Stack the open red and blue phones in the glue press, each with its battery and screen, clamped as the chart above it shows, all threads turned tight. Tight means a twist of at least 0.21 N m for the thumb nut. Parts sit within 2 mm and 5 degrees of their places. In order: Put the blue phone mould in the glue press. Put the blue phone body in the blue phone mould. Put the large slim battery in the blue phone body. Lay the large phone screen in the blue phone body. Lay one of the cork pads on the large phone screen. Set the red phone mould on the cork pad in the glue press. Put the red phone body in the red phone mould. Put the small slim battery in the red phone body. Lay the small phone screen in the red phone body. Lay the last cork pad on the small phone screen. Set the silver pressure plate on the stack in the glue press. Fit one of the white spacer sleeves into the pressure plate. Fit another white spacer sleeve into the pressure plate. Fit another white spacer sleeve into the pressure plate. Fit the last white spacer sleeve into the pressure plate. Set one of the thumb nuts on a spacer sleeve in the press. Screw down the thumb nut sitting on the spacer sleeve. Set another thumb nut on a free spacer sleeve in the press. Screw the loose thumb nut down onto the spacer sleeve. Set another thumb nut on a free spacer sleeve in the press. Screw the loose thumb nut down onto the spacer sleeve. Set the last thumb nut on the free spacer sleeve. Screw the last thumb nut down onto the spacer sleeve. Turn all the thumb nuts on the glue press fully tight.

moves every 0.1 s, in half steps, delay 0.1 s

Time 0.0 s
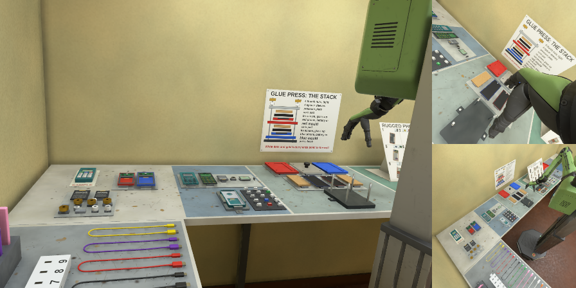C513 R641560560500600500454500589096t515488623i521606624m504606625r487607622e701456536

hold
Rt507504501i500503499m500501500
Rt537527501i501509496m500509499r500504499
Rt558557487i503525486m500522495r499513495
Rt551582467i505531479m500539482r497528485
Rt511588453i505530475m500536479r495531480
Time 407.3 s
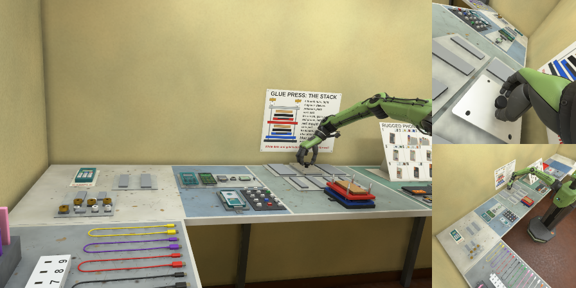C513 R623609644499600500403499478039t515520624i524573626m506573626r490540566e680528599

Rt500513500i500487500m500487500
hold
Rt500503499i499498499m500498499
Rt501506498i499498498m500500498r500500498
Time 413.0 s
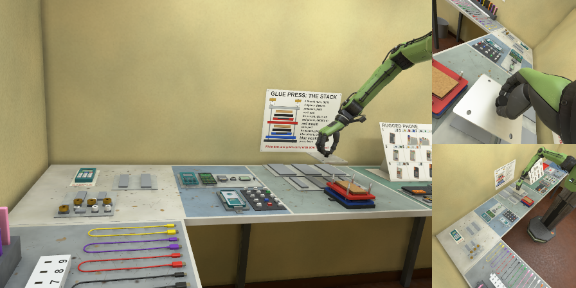C513 R631584596501600501403501477024t514527624i524566625m506565625r490543555e696477599

R525506388499500498500
R525496390
R527488394
R525482408
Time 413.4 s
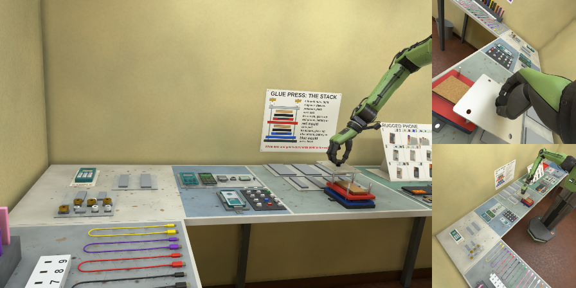C513 R636585572502600501403502477024t515527624i524566625m506566625r490543555e702481597

R522480422
R517482440499500498500
R512484458
R505490478
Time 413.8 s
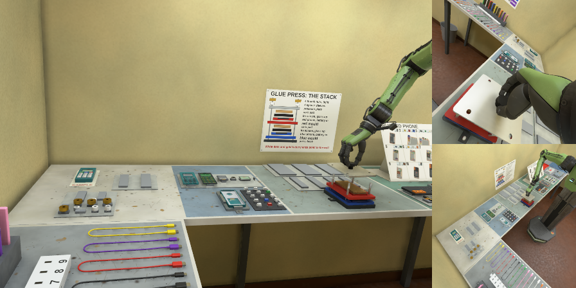C513 R641582557502600501403502477024t515527624i524566625m506566625r490543555e706483596

R501494493500500500500
hold
R499498498
R499500498
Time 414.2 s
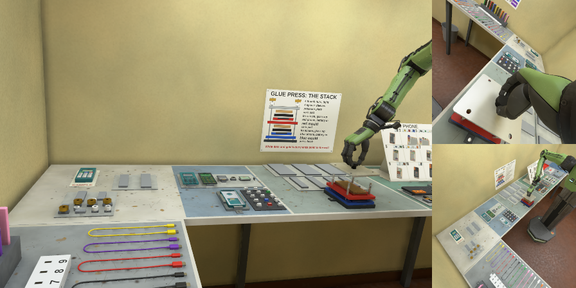C513 R641581556502600501403503477024t515527624i524566625m506566625r490543555e706483596

hold
hold
hold
hold
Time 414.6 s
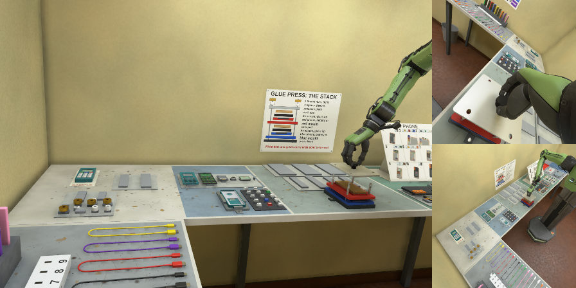C513 R641581556502600501403502477024t515527624i524566625m506566625r490543555e706483596

R499502498501498502500
R502506499500498504500
R502508499501500506500
R502506499
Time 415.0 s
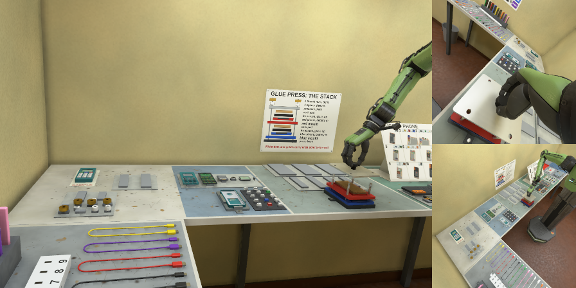C513 R641582556500600501403500476024t515527624i524566625m506566625r490543555e710486595

R499502498501498502500
R497500499
hold
hold
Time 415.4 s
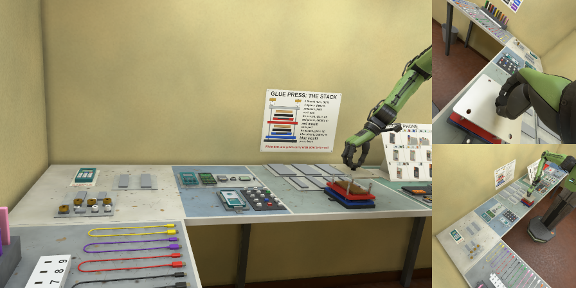C513 R641583556499600501403499476024t515527624i524566625m506566625r490543555e711487594

R501500497
R501508497e502512499
R499522498e500524500
R497528499e498530501
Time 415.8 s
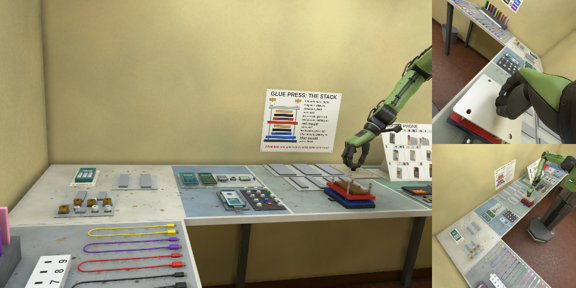C513 R641584556499600501403499476024t515527624i524566625m506566625r490543555e711489594

R497524499e498524501
hold
hold
hold
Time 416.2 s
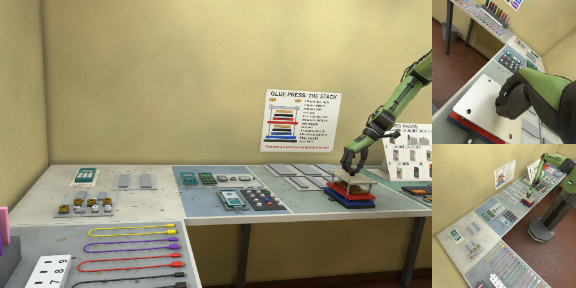C513 R641588556499600501403499476024t515527624i524566625m506566625r490543555e711493594

hold
hold
hold
hold
